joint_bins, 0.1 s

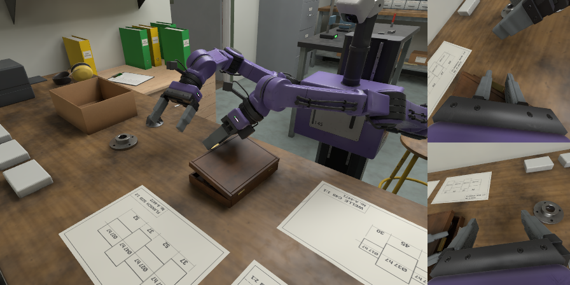R joints 131 44 63 77 79 57 12, 720 -282 101, 81 10 -57, 12 -99 0, 94. L joints 118 -8 71 36 113 61 -56, 685 -142 69, 50 -56 -67, -87 -30 -40, 31. Torso joints 445. Camera 1142 289 461, -62 -58 -53, -67 74 -2

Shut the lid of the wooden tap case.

128 128 128 128 128 128 128 255 126 125 126 124 126 131 126 75 128
